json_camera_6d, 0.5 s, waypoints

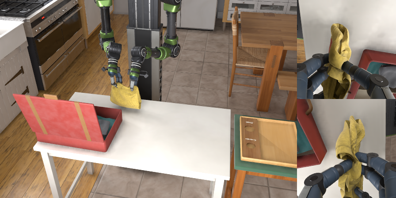R -199 -81 2001, 15 86 48, 37 -50 78, 2, tips 0 2 142, 12 22 144, -12 20 147. L -101 -59 1970, -15 83 54, -14 52 -84, 5, tips 0 -2 142, 12 -27 145, -12 -21 146. Base. Camera 1232, -1 -83 -56
{"right": {"position": [-0.199, -0.081, 2.001], "rotation": [-0.918, -0.058, 0.391, 0.366, -0.501, 0.784], "gripper": 0.002, "thumb": [0.000, 0.002, 0.142], "index": [0.012, 0.022, 0.144], "middle": [-0.012, 0.020, 0.147]}, "left": {"position": [-0.101, -0.059, 1.970], "rotation": [0.978, 0.204, -0.037, -0.141, 0.524, -0.840], "gripper": 0.005, "thumb": [0.000, -0.002, 0.142], "index": [0.012, -0.027, 0.145], "middle": [-0.012, -0.021, 0.146]}, "base": [0.000, 0.000, 0.000]}

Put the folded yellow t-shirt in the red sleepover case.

{"right": {"position": [-0.203, -0.081, 2.002], "rotation": [-0.918, -0.054, 0.394, 0.366, -0.500, 0.785], "gripper": 0.000, "thumb": [0.000, 0.023, 0.127], "index": [0.012, 0.007, 0.139], "middle": [-0.012, -0.008, 0.135]}, "left": {"position": [-0.104, -0.060, 1.970], "rotation": [0.979, 0.199, -0.039, -0.140, 0.522, -0.841], "gripper": 0.000, "thumb": [0.000, -0.023, 0.127], "index": [0.012, -0.008, 0.140], "middle": [-0.012, 0.006, 0.135]}, "base": [0.000, -0.129, 0.002]}
